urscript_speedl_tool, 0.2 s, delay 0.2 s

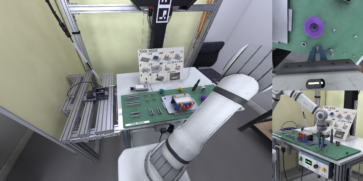R 548 522 404, 0 100 0, 87 0 50, 13. Camera 562, 0 69 72, 100 0 0

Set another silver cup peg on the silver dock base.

speedl(in_tool([0.000, -0.001, -0.114, 0.00, 0.00, 0.00]), a=5)
rq_move(254)
